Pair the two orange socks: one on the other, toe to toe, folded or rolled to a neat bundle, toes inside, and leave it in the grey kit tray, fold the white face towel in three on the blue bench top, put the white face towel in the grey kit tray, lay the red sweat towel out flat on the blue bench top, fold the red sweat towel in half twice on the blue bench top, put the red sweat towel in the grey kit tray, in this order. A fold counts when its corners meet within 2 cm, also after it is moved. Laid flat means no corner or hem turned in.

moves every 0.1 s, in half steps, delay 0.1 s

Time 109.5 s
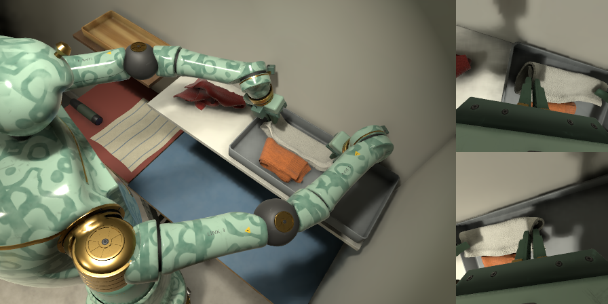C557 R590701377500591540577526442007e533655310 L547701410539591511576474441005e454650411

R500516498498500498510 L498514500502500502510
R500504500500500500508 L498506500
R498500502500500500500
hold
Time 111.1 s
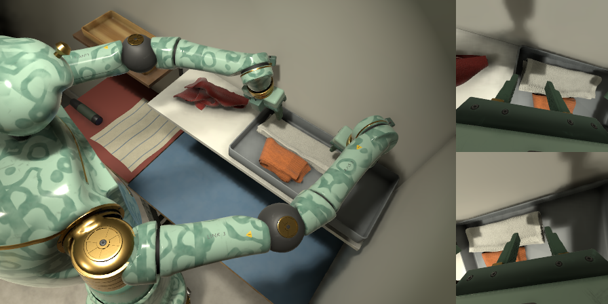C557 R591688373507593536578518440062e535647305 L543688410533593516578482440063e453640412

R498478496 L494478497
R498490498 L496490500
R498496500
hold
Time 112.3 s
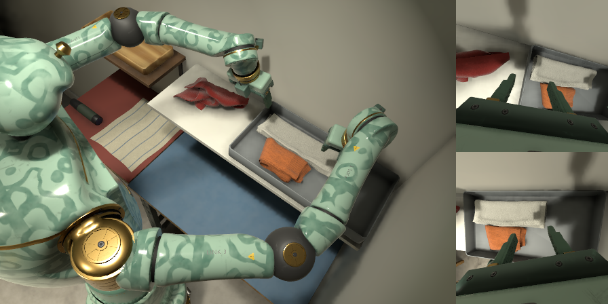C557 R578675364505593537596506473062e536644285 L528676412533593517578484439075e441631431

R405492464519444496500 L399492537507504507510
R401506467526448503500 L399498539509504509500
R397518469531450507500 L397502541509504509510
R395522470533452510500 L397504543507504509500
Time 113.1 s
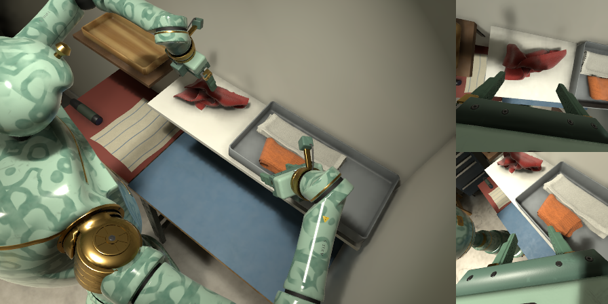C557 R536680351465571561588502548062e525655251 L486675428527593526575497434105e409626453

R425532486543470529505 L464500514504502504500
R435536491545476533500 L483502508
R442538494544480537503
R450534497541484535500 L500500500
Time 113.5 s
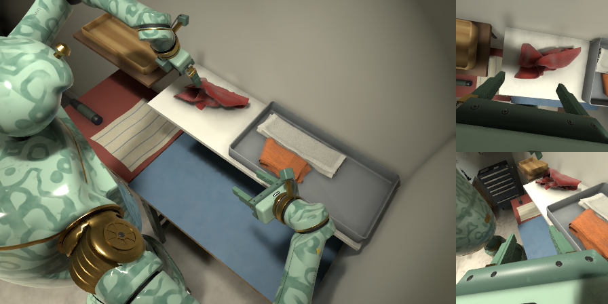C557 R520688348439539569575501566070e521662246 L479675431525593528574500432105e405626455

R458528497535486530500
R468520497526490521500
R480512498515494514500
R490506499507496507500
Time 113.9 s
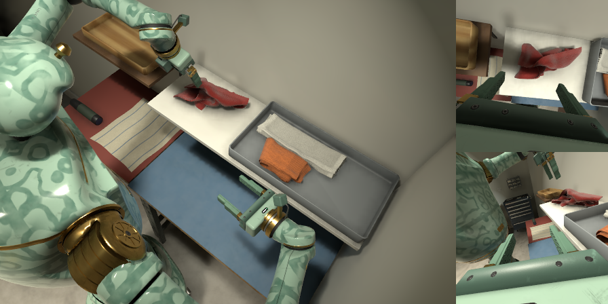C557 R512693347428510568569500573070e520670248 L479675431525593528574500433105e405626455

hold
hold
L496506502496492504495
L491516505487486507464
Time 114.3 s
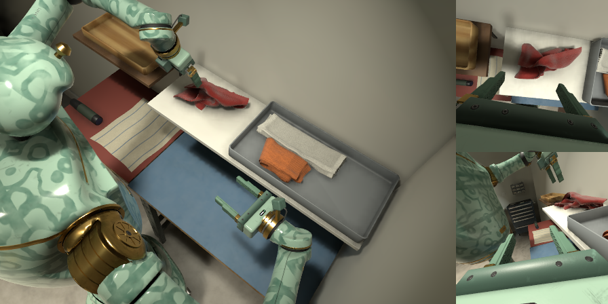C557 R511694347427507568568500574070e520671248 L479675431524593528574500433104e405626455

L487530509479476512500
L481542512474466517474
L476550514474458513500
L476554516479454506490
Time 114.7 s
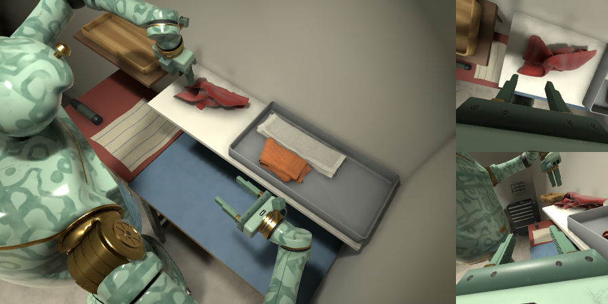C557 R511694347427507568568500574070e519671248 L476683433510598515587499450046e405633456

L476554516488456495500
L476550514497460490500
L481538510501468490500
L489522507503480492500
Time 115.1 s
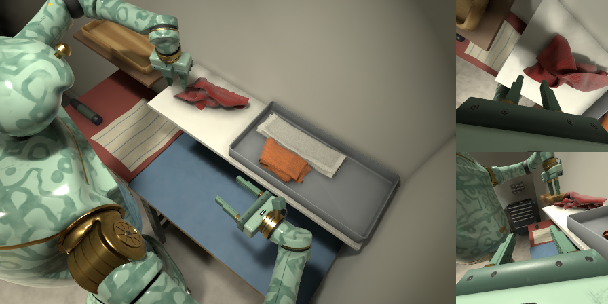C557 R511694347427507568568500574070e520671248 L471695436510599510598492481035e398642459

L496510502502490496500
L500502500500498498500
hold
L498500500
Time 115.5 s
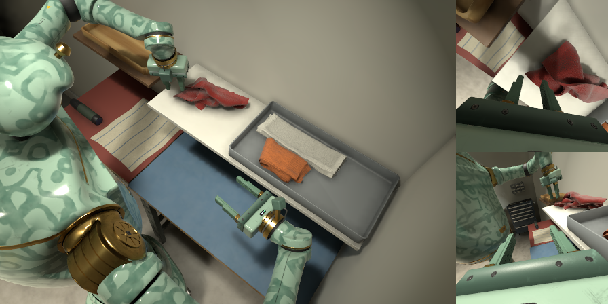C557 R511694347427507568568500574070e520671248 L470697437512598512599489487035e397643459

L498502500
L496516500
L496532502
L496546504
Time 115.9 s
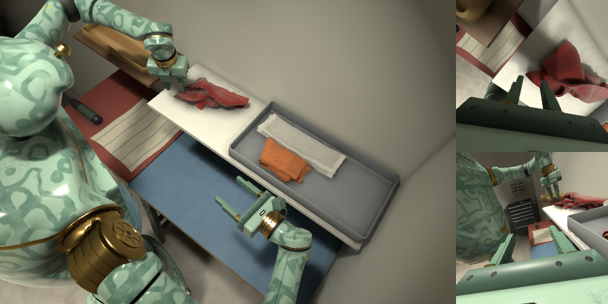C557 R511694347427507568568500574070e520671248 L470699437512599512599489487035e397645459

L494552503502500500500
L494542501
L498522500
L498510498
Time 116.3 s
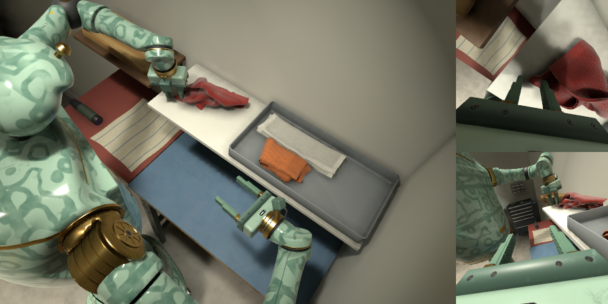C557 R511694347427507568568500574070e520671248 L469709437512598513599490487035e396649459

hold
hold
L500504498500500500482
L506504499
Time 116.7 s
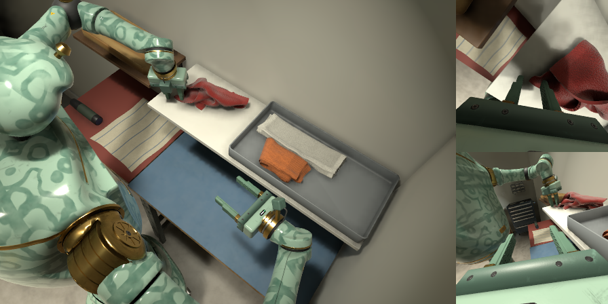C557 R511694347427507568568500574070e520671248 L469709437512598513599490487022e396649459

L514502498498500500478
L518502498
L516504498
L510504497
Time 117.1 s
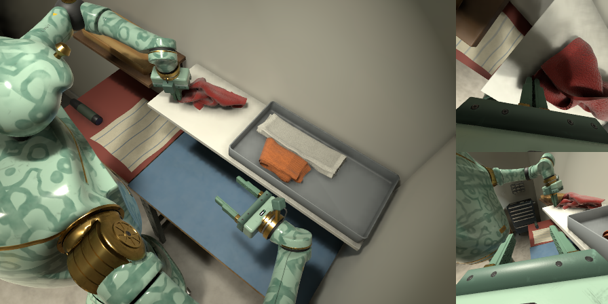C557 R511694347427507568568500574070e520671248 L472709437512598512599490487003e399650459

L504502498
hold
hold
L502492500
L502482500
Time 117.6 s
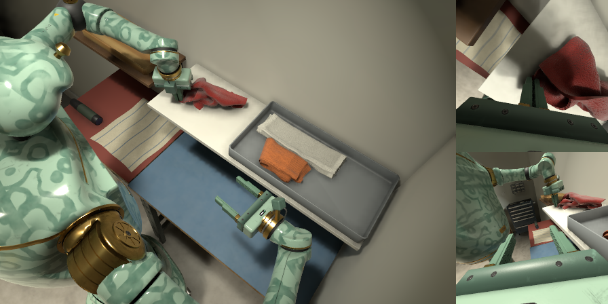C557 R511694347427507568568500574070e520671248 L472708437512598512599490487003e399649458

L506468501
L508456499
L510442497500502502500
L513430493500504502500
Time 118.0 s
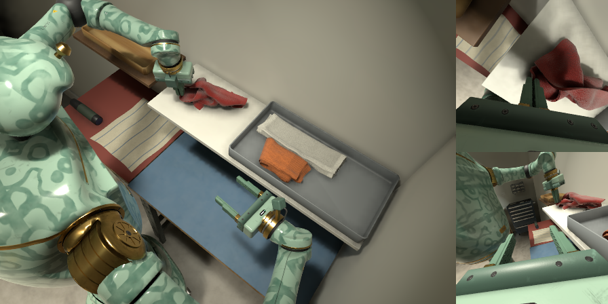C557 R511694347427507568568500574070e520671248 L474697436512599512598490486003e401644458

L515418492498506504500
L513410489497510506500
L513402487495512506500
L514398483495514506500
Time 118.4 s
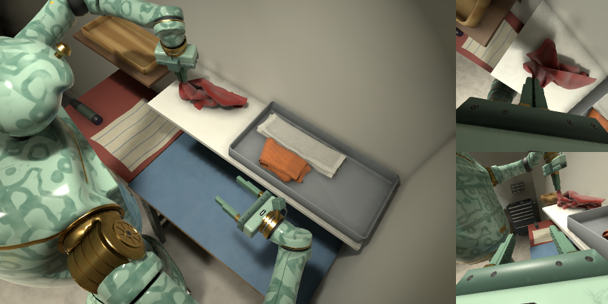C557 R511694347427507568568500574070e520671248 L477680434509599509598493480003e405633456

L514394481495516508500
L514394481495516510500
L516394482493516507500
L514396479493516507500
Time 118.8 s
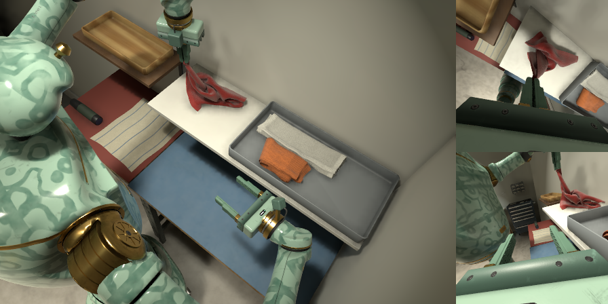C557 R511694347427507568568500574070e520671248 L481657430504600504595497468003e411618450

L511400475495520508500
L506406466497522506500
L501412452498528504500
L494424441498532502500
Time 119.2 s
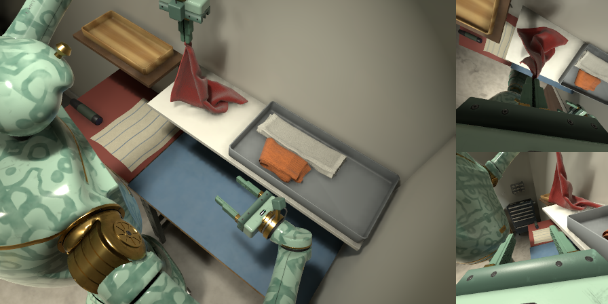C557 R511694347427507568568500574070e520671248 L482636423500600501588500452003e415603439

L491440439498532502500
L488452440498530502500
L491468455500522500500
L495480471500514500500
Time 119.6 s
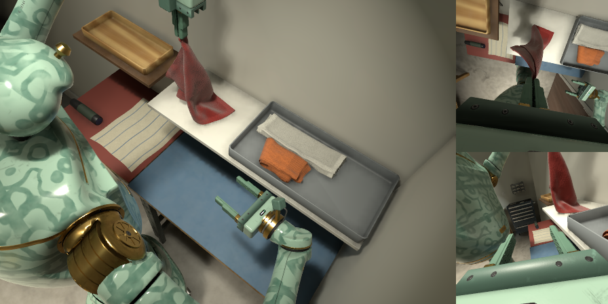C557 R511694347427507568568500574070e520671248 L480625410500600501575501434003e417596432

L496490485500508500500
hold
hold
hold
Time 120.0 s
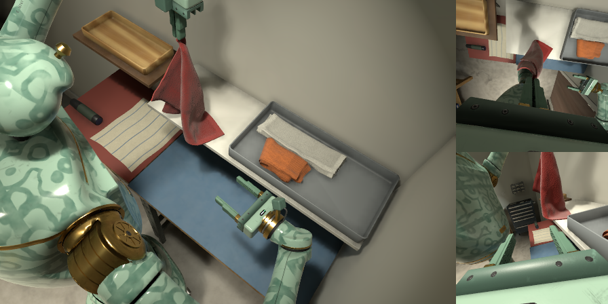C557 R511694347427507568568500574070e520671248 L480624409500600501574501432003e417595431

hold
B496500504
B485498515
B469495530
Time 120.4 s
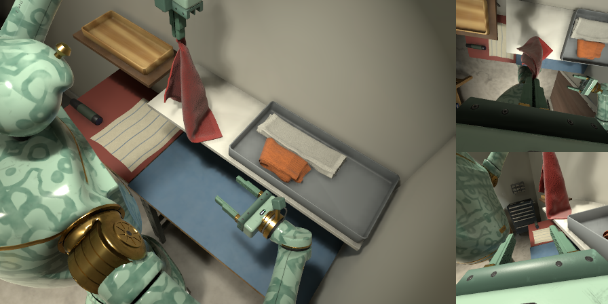C557 R510694348425507566566500575070e519671248 L478625409499600500575501434003e413595429

B456493542
B448491550
R493496493 B447491551
B451492548
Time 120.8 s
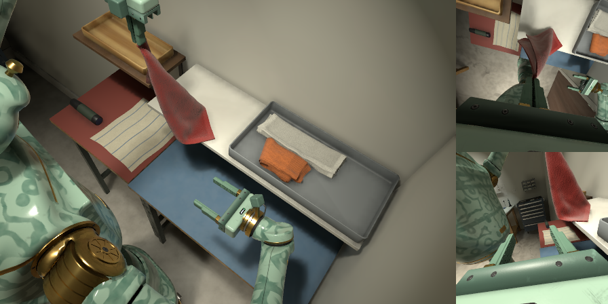C557 R490693343416507554554499584070e516671248 L448624398500600501584500446003e386595412

B460494539
B474496525
B490498510
hold
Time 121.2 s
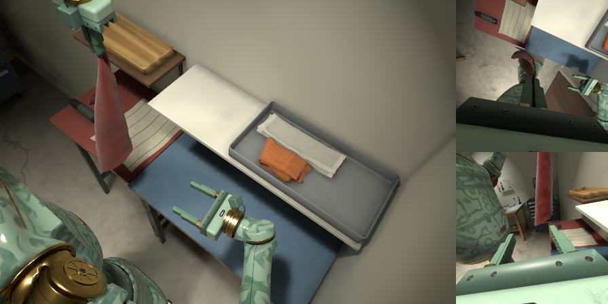C557 R482693340413507548548499588070e515671247 L437624392500600501588500452003e371595400

hold
hold
hold
hold
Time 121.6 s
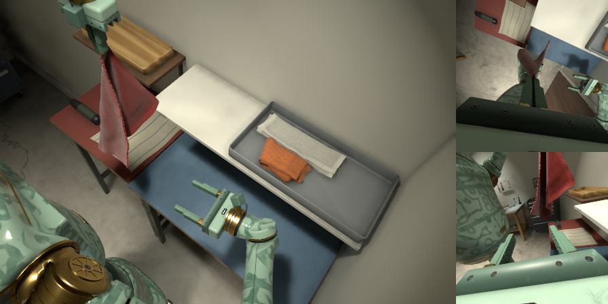C557 R483694341413507548548500588070e515671247 L439624394499600500587501452003e372595400

hold
hold
hold
R498502498 L498502498
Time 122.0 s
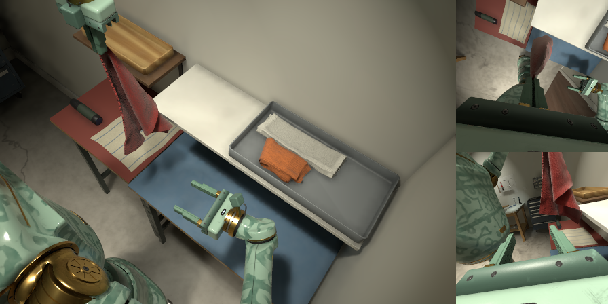C557 R483694342413507548548500588070e515671247 L439624394499600500587501452003e372595400

R498508498e498514500 L498508498e498506498
R500518500e498528500 L500518500e498514498
R500528502e498538498 L500528502e498524500
R500536502e498544498 L500536502e500532502
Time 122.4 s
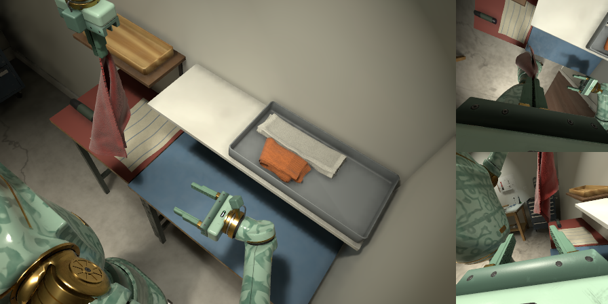C557 R483698341413507548548500588070e514676247 L439628394500600500587501452003e371598400

R498544500e498550500 L500544500e500540504
R498550498e498552500 L500550500e499544508
R500550500e498550500 L500550500e499544510
R500544500e500546500 L498544500e499540508
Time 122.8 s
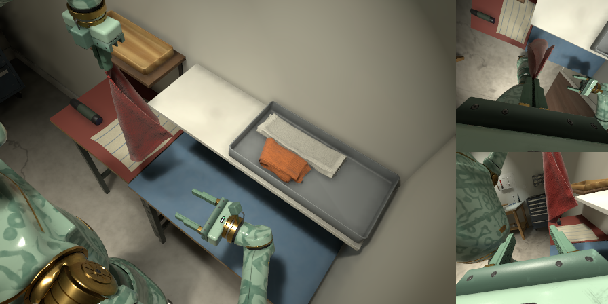C557 R483708341413507548548500588070e514687247 L439639394500600500587501451003e371608402

R500540500e502544500 L498540500e499538506
R498540500e502542500 L498540500e501540506
R498542500e502544500 L500542500e503542506
R500544500e502544498 L500542500e503542506
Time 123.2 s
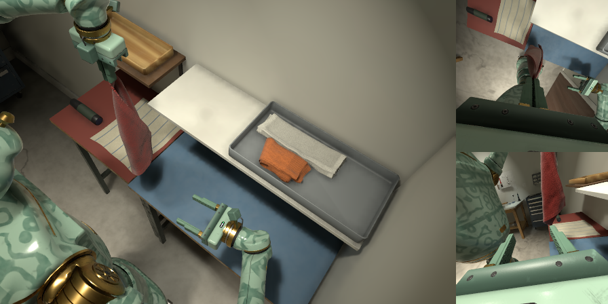C557 R483718342413507548548500588070e514697247 L439649394500600500587501451003e371617404

R500544500e502544500 L500542500e501542508
R500540500e502540500 L498540500e501540508
R500536498e502538498 L498538500e503538506
R500540498e502540498 L500540500e503540506
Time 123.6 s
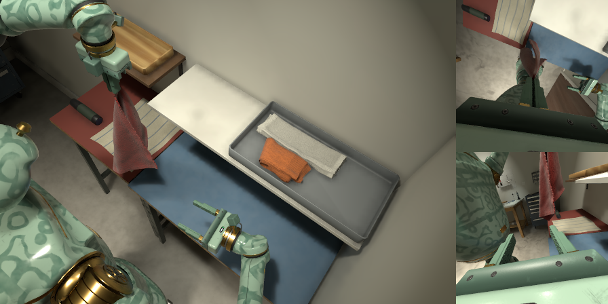C557 R483727342413507548548500588070e515706247 L439658394500600500587501451003e371626405

R500544500498500502500e504540500 L500542500e503542508
R500544500e504542500 L500544500498500502500e503542510
R498542500500500500500e502540500 L498542500e503542510
R498538500e504536498 L498538500e503538510
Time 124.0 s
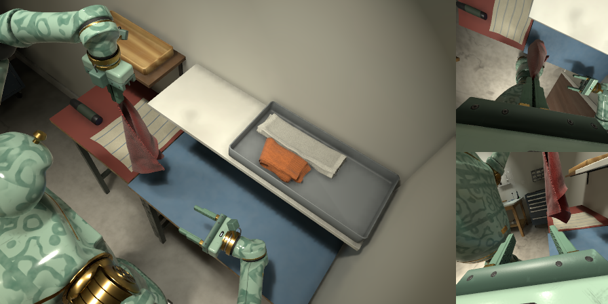C557 R484737342413507548548501588070e516715247 L439667394499600499587501451003e372635408

R500536500e504536500 L498536498e501538510
R498538498e504536500 L498536498e503538510
R498536498e504534498 L500536500e503538510
R500538500e504534500 L500538500e503538510
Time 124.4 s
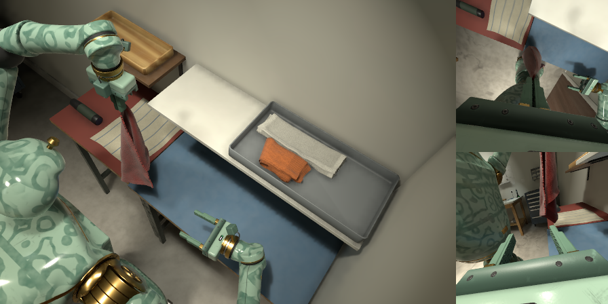C557 R483745341413507548548500588070e517722247 L439676394499600499587501451003e373643410

R500536500e504534500 L498538500e501538510
R500536500e506534501 L498536498e503538510
R498538500e506534501 L498536498e503540510
R498534498e506532499 L498534498502500500500e503538508
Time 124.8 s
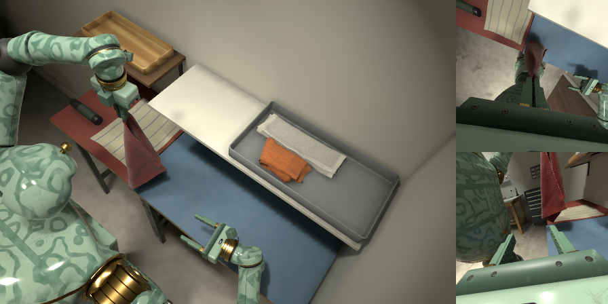C557 R483753342413507548548500588070e518730247 L439684394499600500587501451003e373651412

R500526498e506526497 L498526498e501532506
R498516498e504518498 L496516498e500520504
R498508498502500500500e500510498 L496506496
R498502498e498506500
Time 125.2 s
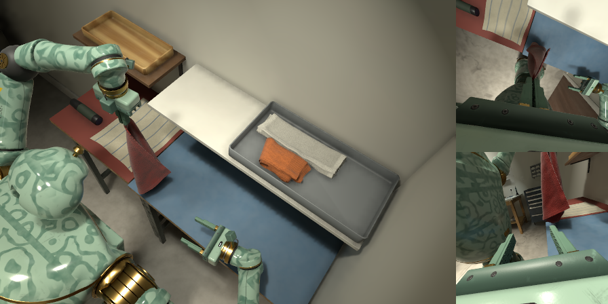C557 R483757341413507548548500588070e519733246 L438688394499600500587501451003e373656413

Re498504500
L500502502500500498500
hold
hold
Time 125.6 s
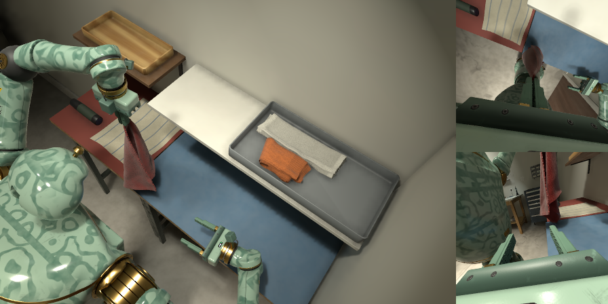C557 R483757341413507548548500588070e518734246 L438688394500600501587500451003e373656413

hold
hold
hold
hold
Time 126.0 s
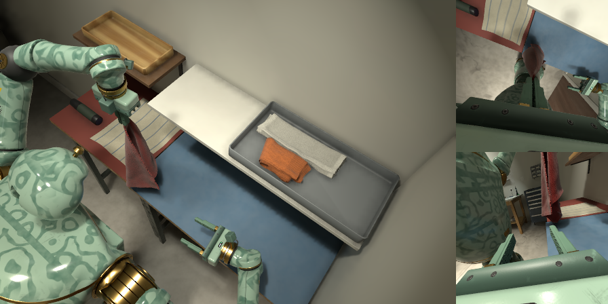C557 R483757341413507548548500588070e518734246 L438688394500600501587500451003e373656413

hold
hold
hold
hold
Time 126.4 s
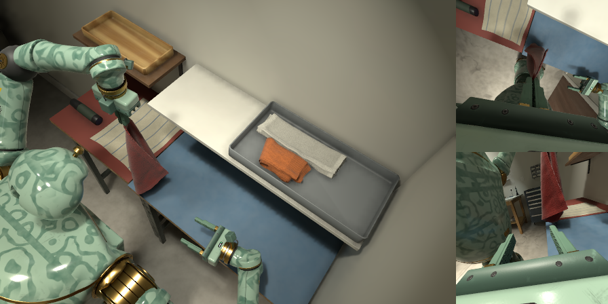C557 R483757341413507548548500588070e518734246 L438688394500600501587500451003e373656413

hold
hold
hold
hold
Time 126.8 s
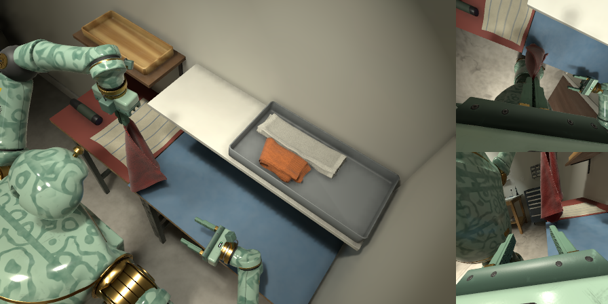C557 R483758341413507548548500588070e518734246 L438688394500600501587500451003e373656413

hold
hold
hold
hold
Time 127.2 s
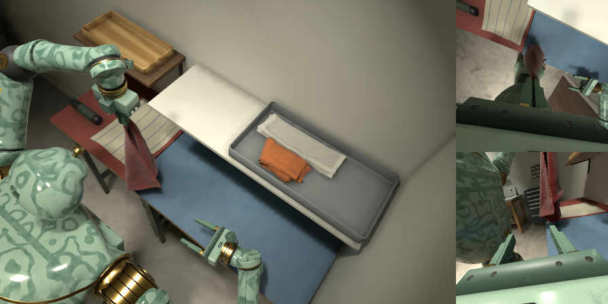C557 R483758341413507548548500588070e518734246 L438688394500600500587500451003e373656413

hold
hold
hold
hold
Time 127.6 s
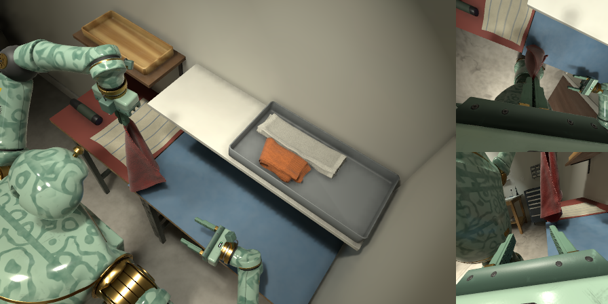C557 R483758341413507548548500588070e518734246 L438688394500600500587500451003e373656413

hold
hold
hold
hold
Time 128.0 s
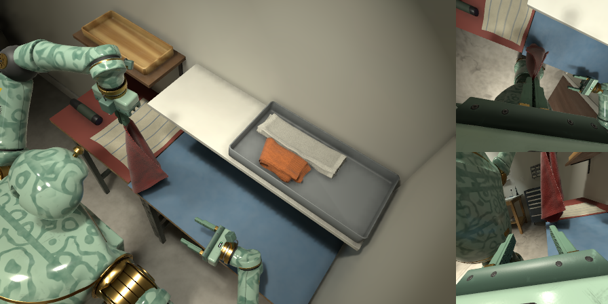C557 R483758341413506548548500588070e518734246 L438688394500600500587500451003e373656413

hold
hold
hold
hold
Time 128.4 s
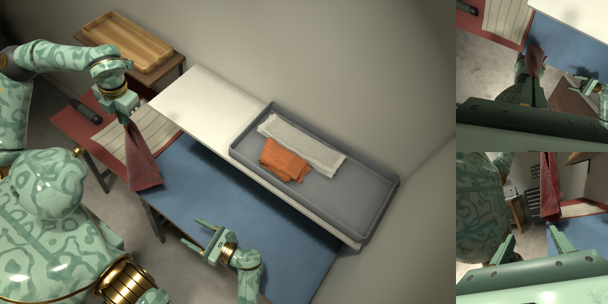C557 R483758341413507548548500588070e518734246 L438688394500600500587500451003e373656413

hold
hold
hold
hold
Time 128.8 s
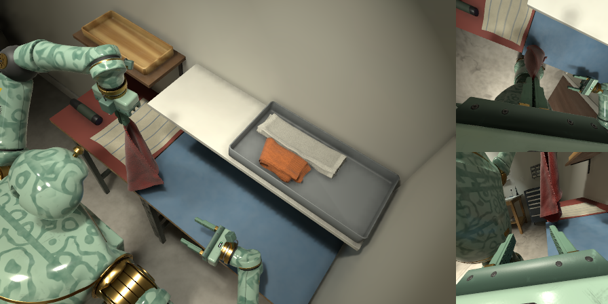C557 R483758341413506548548500588070e518734246 L438688394500600500587500451003e373656413

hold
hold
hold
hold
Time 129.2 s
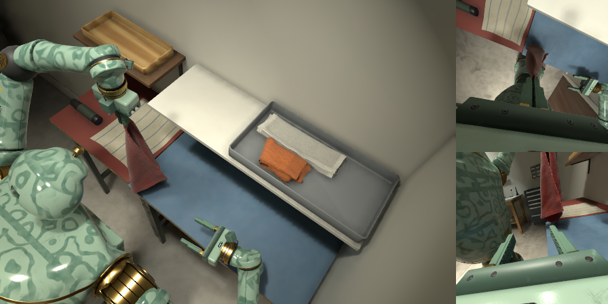C557 R483758341413507548548500588070e518734246 L438688394500600500587500451003e373656413

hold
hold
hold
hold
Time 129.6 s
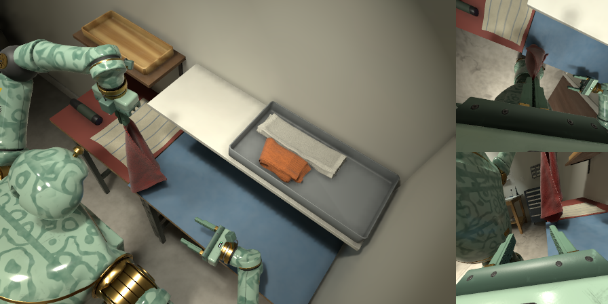C557 R483758341413507548548500588070e518734246 L438688394500600500587500451003e373656413

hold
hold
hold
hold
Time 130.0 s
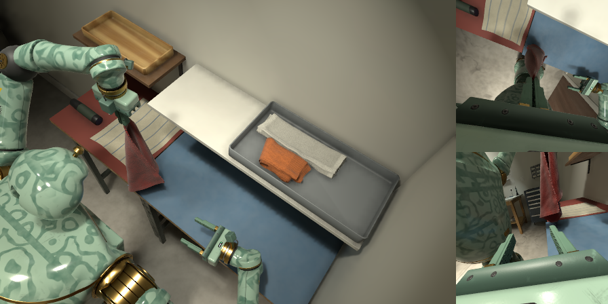C557 R483758341413507548548500588070e518734246 L438688394500600500587500451003e373656413

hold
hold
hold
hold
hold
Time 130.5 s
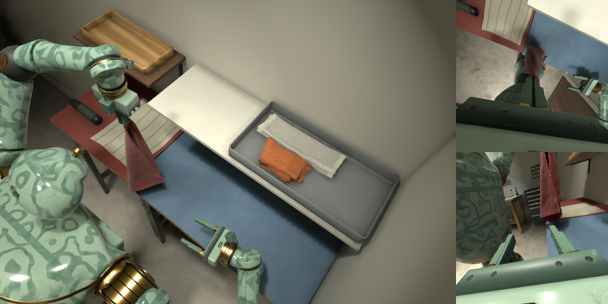C557 R483758341413506548548500588070e518734246 L438688394500600500587500451003e373656413

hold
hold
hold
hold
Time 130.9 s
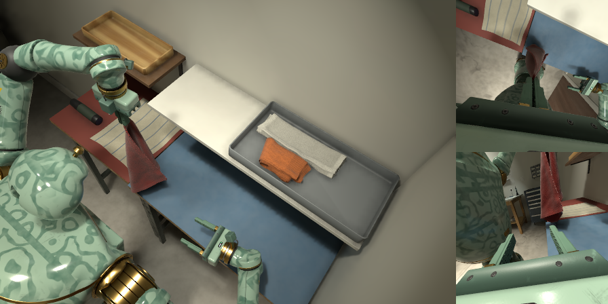C557 R483758341413506548548500588070e518734246 L438688394500600500587500451003e373656413

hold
R501496512500496498500 L503498492500504500500
R499494526500488498481 L506498485500510500500
R499492546498480500500 L509498477500520500500
R493490564498474498489 L511496471498528500500
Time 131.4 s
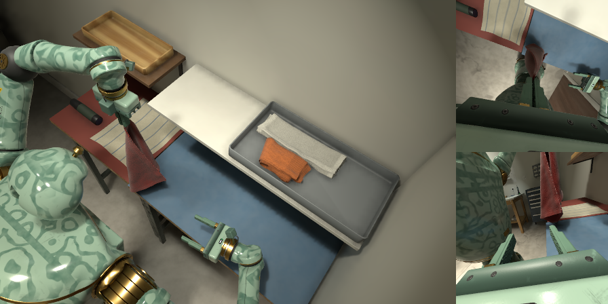C557 R483757345410507543543499590051e519742254 L439688392500600501584501446003e375656412

R481494578498470498500 L511496471498532500500
R470498587498470498500 L507498477498534500500
R461502580500474498500 L503498486500532498500
R458506568500480498500 L501498494500528498500
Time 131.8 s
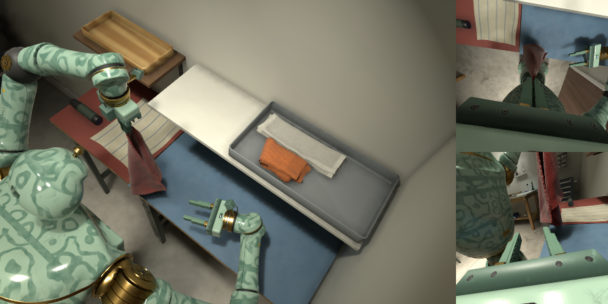C557 R479756362403509522522500598046e520754282 L442688386500600500569500428003e378655411

R467506547500488498500 L498498496498520500500
R479504528500494498500 L500498498498512500500
R491502513500498500500 L500498498500506500500
R496500504
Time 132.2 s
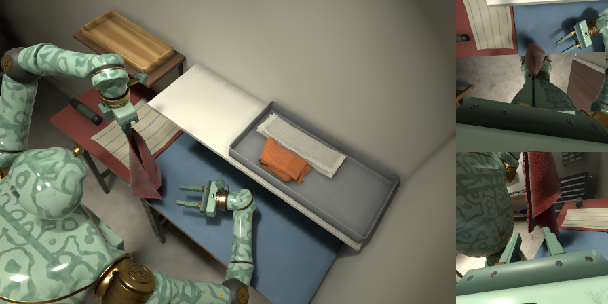C557 R473757372401509513513500599046e518755293 L442687386500600500559499419003e378655411

hold
hold
hold
hold
